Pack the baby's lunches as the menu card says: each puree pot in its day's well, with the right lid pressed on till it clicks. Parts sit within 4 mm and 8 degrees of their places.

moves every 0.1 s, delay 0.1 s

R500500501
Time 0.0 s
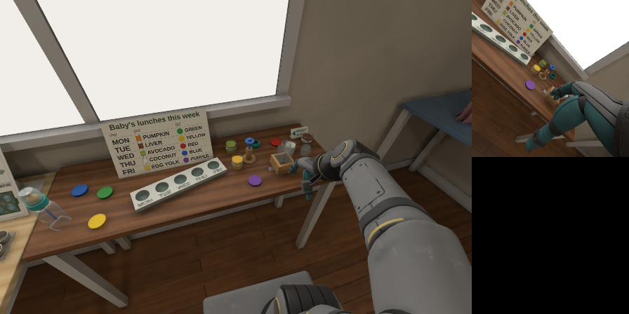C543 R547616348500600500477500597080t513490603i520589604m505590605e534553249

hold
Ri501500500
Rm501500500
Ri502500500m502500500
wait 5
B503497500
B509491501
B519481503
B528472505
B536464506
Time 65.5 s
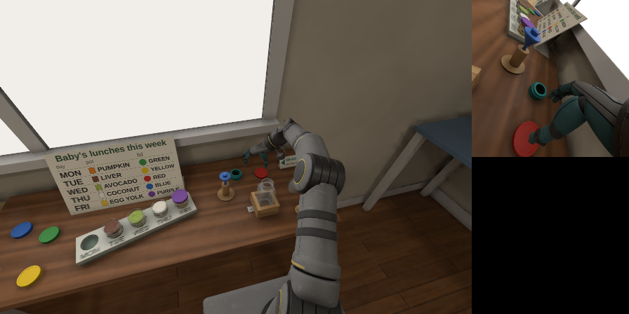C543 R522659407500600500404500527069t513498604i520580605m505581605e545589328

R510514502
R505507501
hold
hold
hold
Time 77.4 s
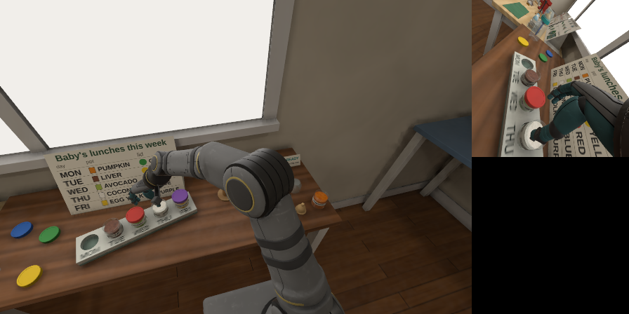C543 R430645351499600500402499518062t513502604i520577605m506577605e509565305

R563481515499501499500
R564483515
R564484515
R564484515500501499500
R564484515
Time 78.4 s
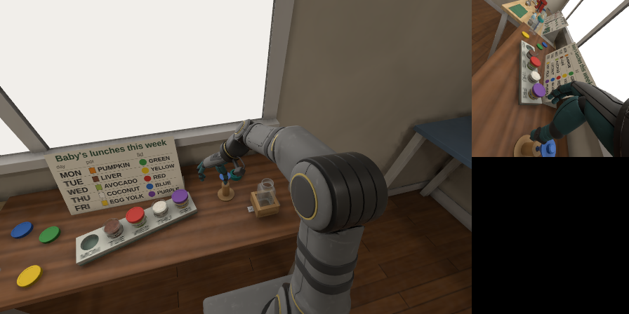C544 R485630359500600500403500522062t513502604i520577605m506577605e530553287

R565489512500502499500
R565491511
R565494510499502500500
R566497509499502500500
R566501507500502500500
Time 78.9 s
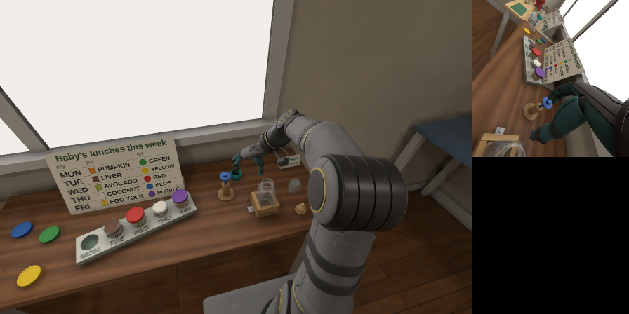C544 R513625364500600500403500525062t513502604i520577605m506577605e535552287

R566505505500502499500
R565510504
R564515503
R564519502500501500500
R562523500
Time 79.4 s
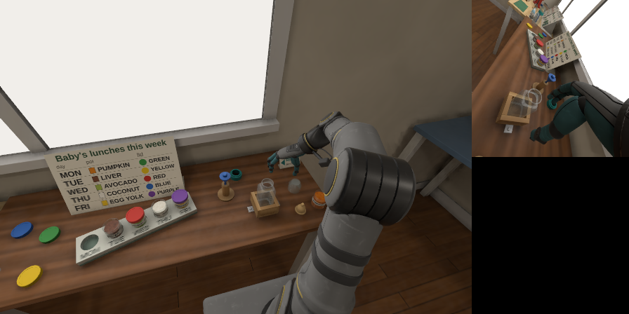C544 R541629366500600500404500527062t513502604i520577605m506577605e542555292

R560527498500501500500
R558531497
R556534497500501499500
R552537496
R545538496
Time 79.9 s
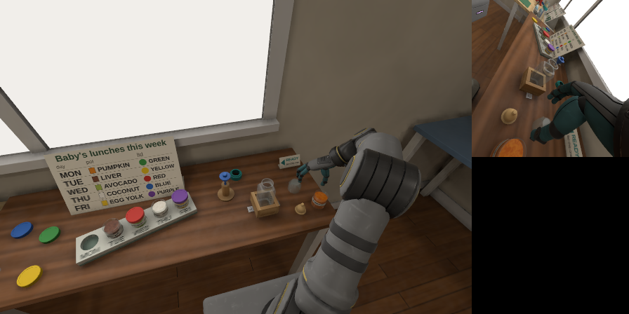C543 R567643370500600500404500527062t513502604i520577605m506577605e554565304

R533533496
R521525497
R510515499
R504507500
hold
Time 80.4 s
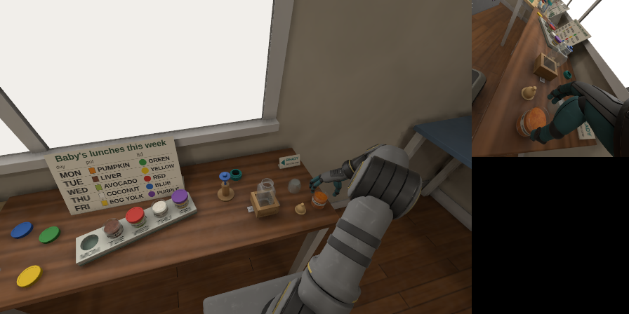C544 R579654363500600500404500528062t513502604i520577605m506577605e562572304

hold
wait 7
R499501500
hold
hold
R499500500
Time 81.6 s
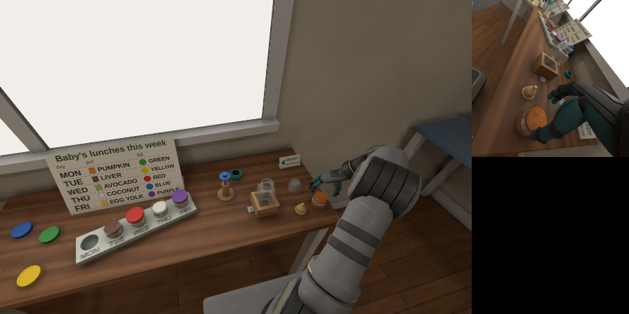C544 R579654363500600500404500528062t513502604i520577605m506577605e562572304

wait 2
R501505503
R502510505
R502515505
R501517503t500503500i500498500m500498500
R500517501t500504500i500499500
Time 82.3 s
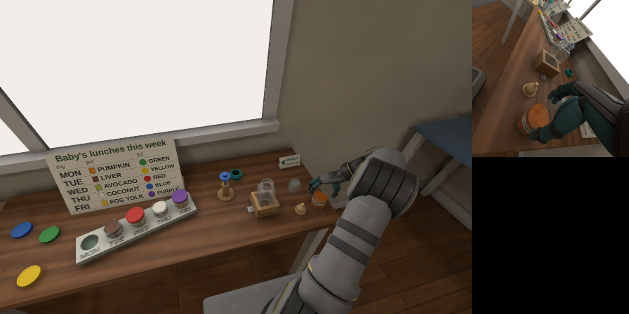C543 R579659370500600500404500528062t513502604i520577605m506576605e563575310

R500514500t500511500i500495500m500495500
R500509500t500502500i500499500m500499500
Rt500498500i500499500
hold
Rt500503500i500498500m500497500
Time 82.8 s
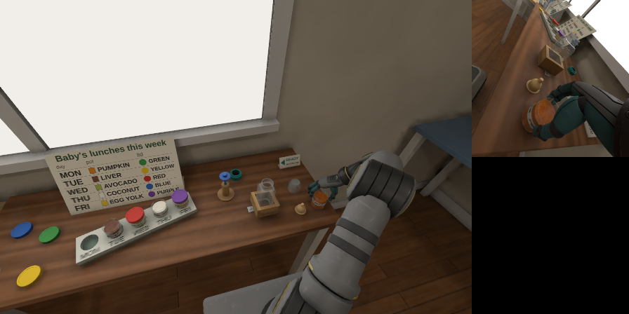C543 R579664370500600500404500528055t513506605i520574605m506574605e565578312

Ri500496500m500495500
Ri500496500m500495500
Rt500504500i500495500m500495500
Rt500499500i500495500m499500500
Ri500495500m500501500
Rt500505500i500499500m500498500
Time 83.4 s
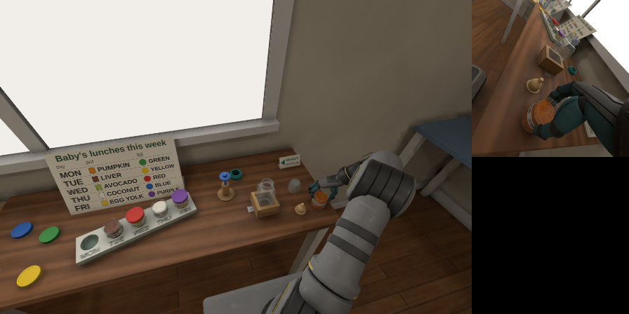C543 R579664370500600500404500528048t513508605i520568606m505570605e565578312

Rt501514499i500496500m500493499
Rt502522497i499493499m500490498
Rt501521497i499490499m500490498
Rt501521496i499489498m500488497
hold
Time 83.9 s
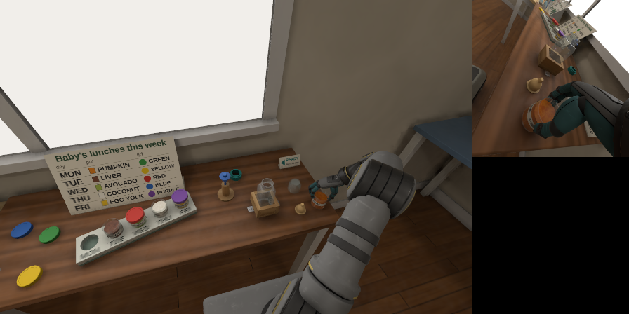C543 R579664370500600500404500528044t513511605i520568606m505568605e565578312

hold
R498487500
R496473500500500501500
R488457499
R480449498
